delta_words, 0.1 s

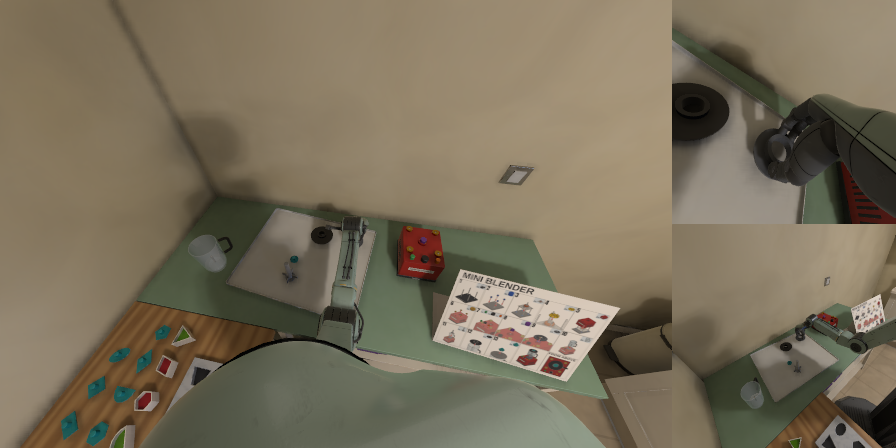R 83 836 633, 0 100 0, 34 0 94, 48, tips 20 23 149, 31 90 150, 8 90 150, -13 51 71. Base. Head -29 49. Camera 893, 0 76 65, 100 0 0

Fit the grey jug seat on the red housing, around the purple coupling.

R right 0 close 15t501521496i499491498m500490497r500500500 B500500500
